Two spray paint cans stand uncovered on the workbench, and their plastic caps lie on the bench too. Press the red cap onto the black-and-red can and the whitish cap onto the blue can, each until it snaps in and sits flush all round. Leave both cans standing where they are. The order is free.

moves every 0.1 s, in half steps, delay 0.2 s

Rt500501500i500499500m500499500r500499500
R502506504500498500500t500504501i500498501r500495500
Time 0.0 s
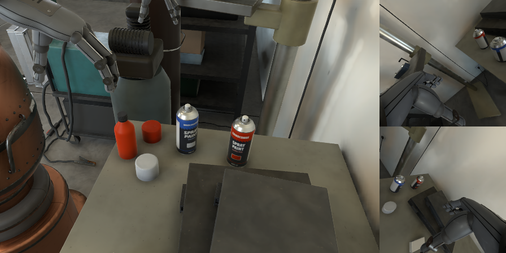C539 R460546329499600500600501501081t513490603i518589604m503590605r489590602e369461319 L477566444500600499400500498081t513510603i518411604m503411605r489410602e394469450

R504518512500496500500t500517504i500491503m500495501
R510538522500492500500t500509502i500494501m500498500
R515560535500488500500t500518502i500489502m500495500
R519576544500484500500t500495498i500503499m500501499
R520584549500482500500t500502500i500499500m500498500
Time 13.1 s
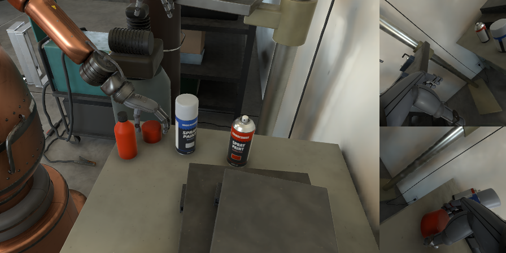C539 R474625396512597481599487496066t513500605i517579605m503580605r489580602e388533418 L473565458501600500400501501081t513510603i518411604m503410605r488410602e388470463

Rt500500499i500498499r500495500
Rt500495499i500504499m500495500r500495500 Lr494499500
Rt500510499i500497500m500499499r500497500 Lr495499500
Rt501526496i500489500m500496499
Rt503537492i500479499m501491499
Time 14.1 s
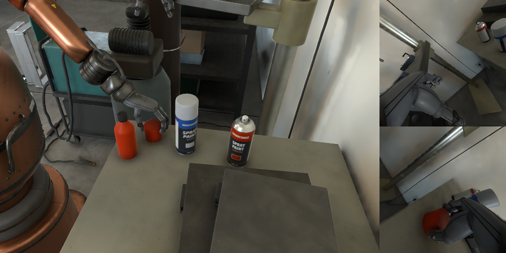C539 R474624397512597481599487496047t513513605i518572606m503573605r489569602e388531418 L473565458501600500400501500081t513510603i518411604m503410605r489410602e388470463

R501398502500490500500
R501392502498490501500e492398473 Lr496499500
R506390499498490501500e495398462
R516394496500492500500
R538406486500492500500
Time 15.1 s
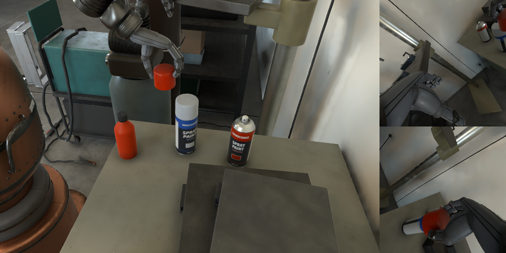C539 R486578392515597483598487512044t514513605i517569605m503570605r490566602e395488395 L472565459501600500400501500081t513510603i518411604m503410605r489410602e388470463

R602506465500490500500
R601506464500492500500 Lr497500500
R599510465502492499500
R596516466502490499500
R578524471
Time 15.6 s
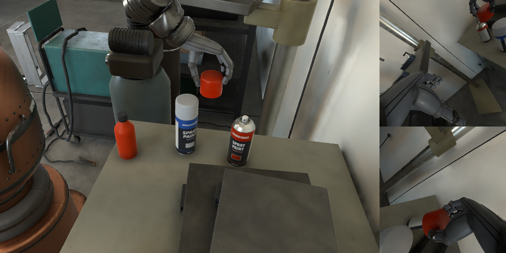C539 R513577383516597484597488521044t514513605i517569605m503570605r490566602e419496366 L473565459501600500400501499081t513510603i518411604m503410605r489410602e388470463

R558528477501496497500t500536488i500480496m501486497
R534528491
R514524497 Lr497499499
R503514501500500500500
hold
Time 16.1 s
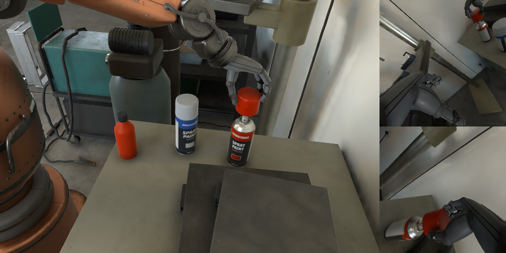C539 R532584376517597485596487526044t513512605i517569605m503570605r490566602e430520354 L473565459501600500400501499081t513510603i518411604m503410605r489410602e388470463

hold
hold
Lr498498500
hold
R502498499
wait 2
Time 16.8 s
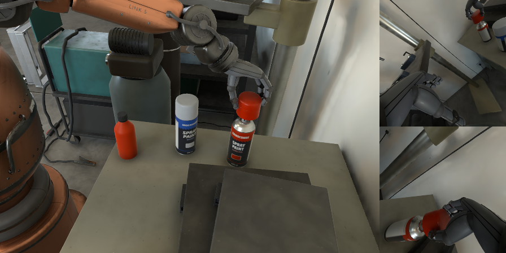C539 R532586376517597485596487526044t512512605i517569605m503570605r490566602e430522354 L472565459501600499400501499081t513510603i518411604m503410605r489409602e388470463

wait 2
Lr498500500
hold
R499504503
R497512504
R496522505
R496526505499500498500
R497528504
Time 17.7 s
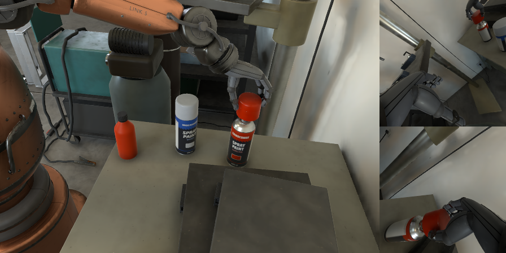C539 R532587376517597485596487526045t512512605i517569605m503570605r490566602e430523354 L473565459501600499400501499081t513510603i518411604m503410605r489409602e388470463

R498526501t503537488m501486498r500495500
R500520500 Lr498500500
R500512500
R498510501
R498510501 Lr499501500
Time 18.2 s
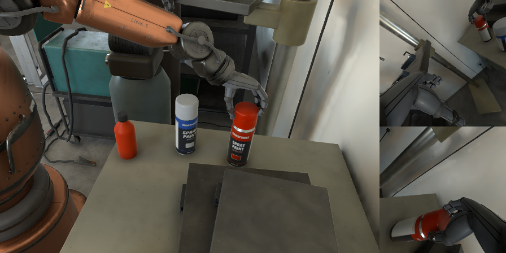C539 R532594376518597485595486526047t513511605i518570605m503571606r489567602e431526356 L473565459501600499400501499081t513510603i518411604m503410605r489410602e388470463

R498512501
R498518501
R498522501
R497528499 Lr499499499
R497534499
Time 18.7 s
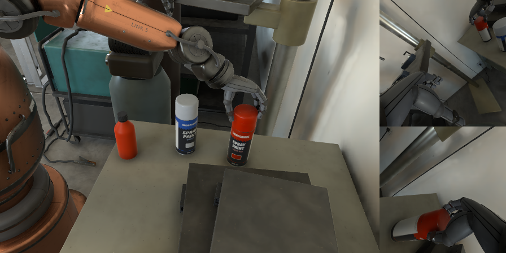C539 R532595376518597485595486526049t513509605i518570605m503572606r489567602e431528356 L472565459501600499400501499081t513510603i518411604m503410605r489411602e388470463

R497540499t504540488m501486497r501494499
R496542497
R496542497 Lr499499500
hold
hold
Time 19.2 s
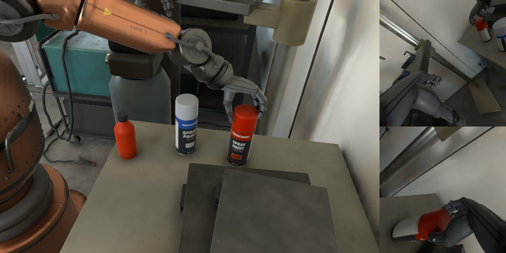C539 R532596377520597485595485526050t511509604i518570605m503572605r489568602e431529356 L472565459501600499400501498081t513510603i518411604m503410605r489410602e388470463

R497528499
R499516498t503531493i500484498m500489498r501496499
R499514498t501511499i500494500m500496500r500498500 Lr499499500
Rt500499500i500501500m500501500r500501500
Rt500497500i499503500m500503500r500503500
Rt500495500i500505500m500505500r500505500
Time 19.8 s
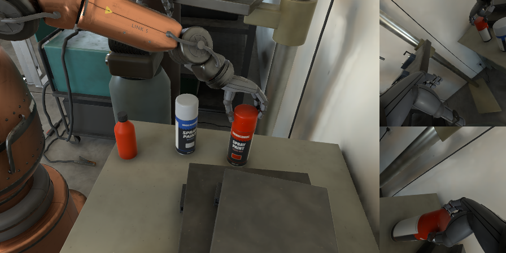C539 R532595377518597485595486526050t511509604i518571605m503573605r489568602e431528356 L472565459501600499400501498081t513510603i518411604m503410605r489411602e388470463

Rt501487499i500511500m500511500r501511500 Lr500498500
Rt501491500
Rt501496500i500503500m501503500r501506500
R500496500t501495500i500503500m501503500r500508500
R500486500t501492499i500507499m500506500r500507500
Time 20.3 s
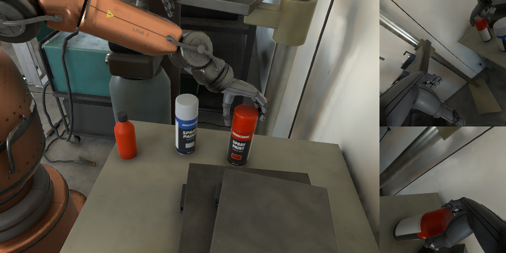C539 R532598376518597485596487526072t512498604i518582605m503583605r489578602e431529356 L473565459501600499400501498081t513510603i518411604m503410605r490410602e388470463

R498470501r500507500
R490446499t500496499m500504500r500506500 Lr499500500
R480426497
R464422497500498500500
R453428493
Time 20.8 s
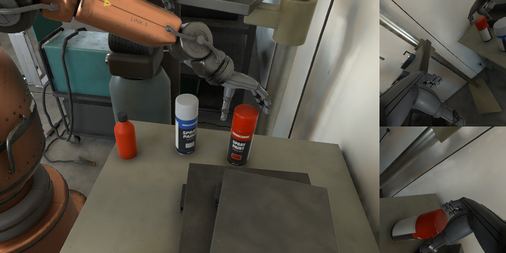C539 R531591376518597485596487526081t513489603i518589604m503589605r489588603e430523355 L473566459500600499400500498081t513510603i518411604m503410605r490409602e388470463

R451442493
R455458493
R468474495 Lr499500499
R478484496
Lr499500499
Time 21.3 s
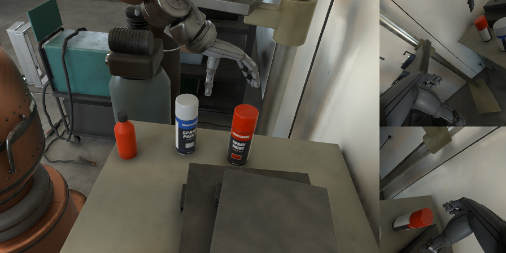C539 R521575375518597485595486527081t513490603i518590604m503589606r489591603e422498355 L473565459500600499400500498081t513510603i518411604m503410605r489409602e388470463

hold
hold
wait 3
R499500498 Lr500498500
hold
hold
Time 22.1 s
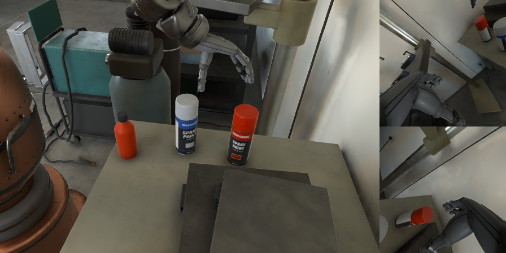C539 R517572374518597485595487527081t513490603i518590604m503589606r489591603e420494355 L473566459500600499400500498081t513510603i518411604m503410605r489411602e388470463

hold
L493500490
L481500478
L473500467
L468500463r500501500
L474500469
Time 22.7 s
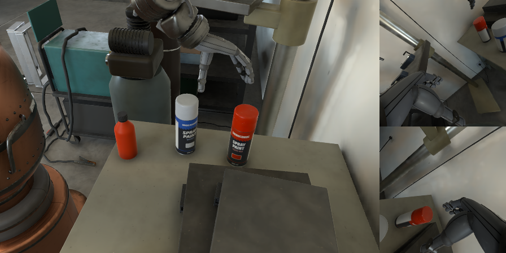C539 R517573374518597485595487527081t513490603i518590604m503589606r489591603e420494355 L471566457501600499400500498081t513510603i518411604m503410605r489409602e388469460

L482498480
L491500491
hold
hold
hold
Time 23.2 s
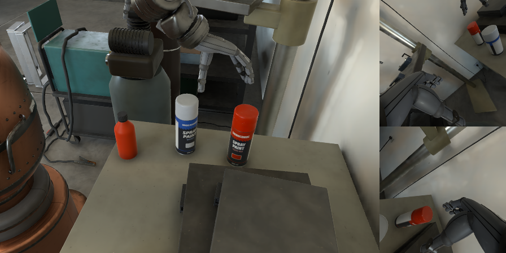C539 R517573374518597485595487527081t513490603i518590604m503589606r489591603e420494355 L465566451501600499400501498081t513510603i518411604m503410605r489410602e386465452

hold
hold
hold
hold
hold
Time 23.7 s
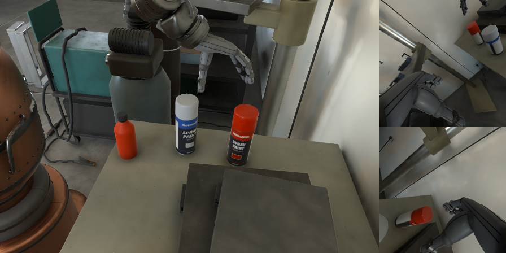C539 R517573374518597485595487527081t513490603i518590604m503589606r489591603e420494355 L465566451500600499400500498081t513510603i518411604m503410605r489410602e386465452

hold
hold
hold
hold
hold
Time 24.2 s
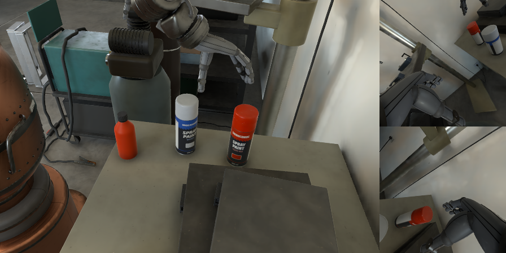C539 R517573374518597485595487527081t513490603i518590604m503589606r489591603e420494355 L465566451500600499400500498081t513510603i518411604m503410605r489410602e386465452

done
